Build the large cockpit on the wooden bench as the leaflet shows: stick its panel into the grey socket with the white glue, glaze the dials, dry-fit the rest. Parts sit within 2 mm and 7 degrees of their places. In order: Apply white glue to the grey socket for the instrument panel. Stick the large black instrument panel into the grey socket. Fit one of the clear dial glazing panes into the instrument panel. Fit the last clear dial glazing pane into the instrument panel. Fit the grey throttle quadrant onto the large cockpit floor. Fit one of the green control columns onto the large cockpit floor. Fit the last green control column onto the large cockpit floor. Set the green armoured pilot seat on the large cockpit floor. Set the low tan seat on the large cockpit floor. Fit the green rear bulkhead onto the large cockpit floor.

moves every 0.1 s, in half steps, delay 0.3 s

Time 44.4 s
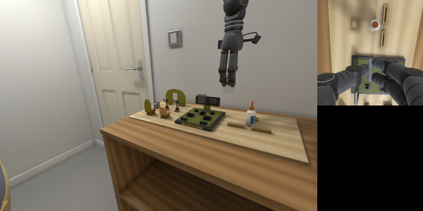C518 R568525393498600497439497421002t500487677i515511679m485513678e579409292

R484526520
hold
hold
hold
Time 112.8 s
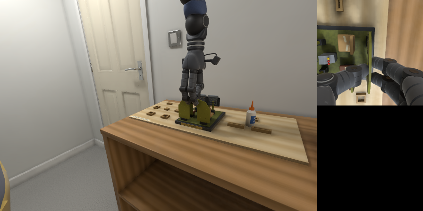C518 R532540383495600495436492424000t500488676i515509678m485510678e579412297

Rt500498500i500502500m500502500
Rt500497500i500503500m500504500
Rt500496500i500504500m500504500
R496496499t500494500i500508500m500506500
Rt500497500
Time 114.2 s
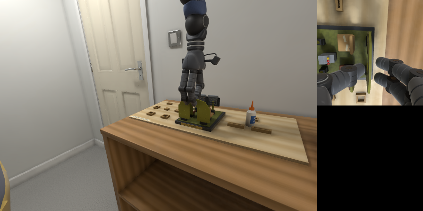C518 R532539383495600495436492424019t500478676i515520678m485520678e579412297

R553442508
R571440509t500490500
R575444510i500504499e496476477
R568452509
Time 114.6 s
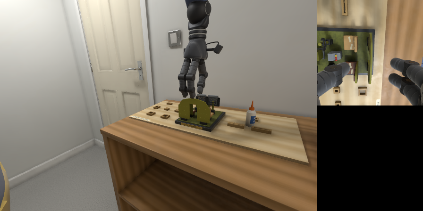C518 R535529383495600495436493424079t500448677i515550679m485550678e578408293

R557460509
R547466508
R536472506
R520484502
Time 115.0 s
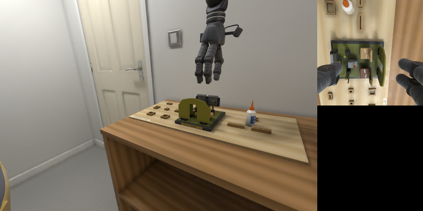C518 R550518385494600495436492424099t500438677i515560678m485560678e578403287

hold
hold
hold
hold
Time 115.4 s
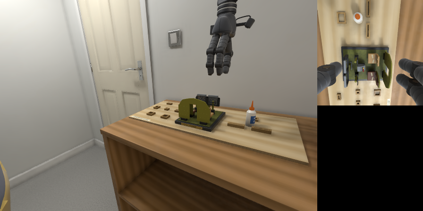C518 R559513386494600495436492424099t500438677i515560678m485560678e577401286

hold
hold
hold
hold
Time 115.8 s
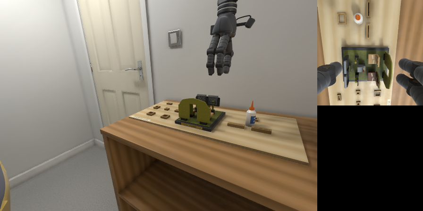C518 R559513386494600495436492424099t500438677i515560678m485560678e577401286

hold
hold
hold
hold
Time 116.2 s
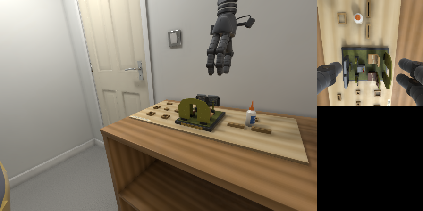C518 R559513386495600495436492424099t500438677i515560678m485560678e577401286

hold
hold
hold
hold
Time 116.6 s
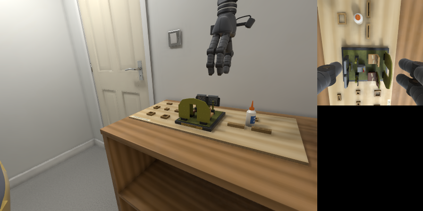C518 R559513386495600495436492424099t500438677i515560678m485560678e577401286

done
